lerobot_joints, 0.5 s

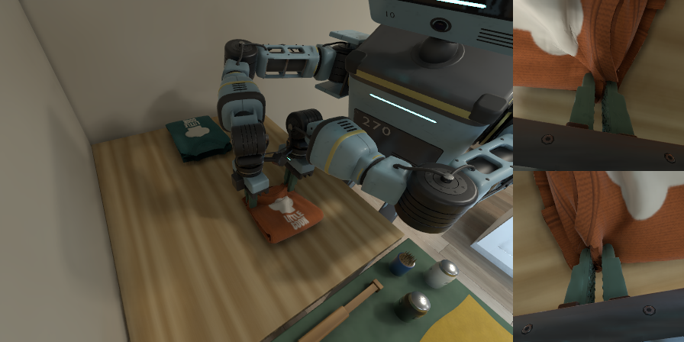R joints 123 34 -103 95 -84 75 -108, 524 -146 20, -6 8 -99, 20 98 7, 9. L joints 113 -9 -93 90 78 -92 87, 392 -124 20, 8 5 -100, -20 -98 -7, 9. Torso joints 356. Base. Camera 824 160 536, -52 -52 -68, -75 65 8
{"right_j1.pos": 123.0, "right_j2.pos": 33.6, "right_j3.pos": -103.5, "right_j4.pos": 95.2, "right_j5.pos": -83.6, "right_j6.pos": 75.4, "right_j7.pos": -108.5, "right_grip.pos": 8, "left_j1.pos": 112.9, "left_j2.pos": -8.6, "left_j3.pos": -93.2, "left_j4.pos": 89.9, "left_j5.pos": 78.5, "left_j6.pos": -91.5, "left_j7.pos": 87.4, "left_grip.pos": 8, "t1.pos": 356.1, "forward.pos": 0.0, "left.pos": 0.0, "turn_left.pos": 0.0}

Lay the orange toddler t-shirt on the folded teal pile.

{"right_j1.pos": 123.7, "right_j2.pos": 33.1, "right_j3.pos": -103.2, "right_j4.pos": 95.0, "right_j5.pos": -83.2, "right_j6.pos": 77.0, "right_j7.pos": -108.9, "right_grip.pos": 4, "left_j1.pos": 113.4, "left_j2.pos": -7.9, "left_j3.pos": -92.1, "left_j4.pos": 90.5, "left_j5.pos": 79.3, "left_j6.pos": -92.2, "left_j7.pos": 87.9, "left_grip.pos": 4, "t1.pos": 355.9, "forward.pos": 0.1, "left.pos": 0.0, "turn_left.pos": 0.0}
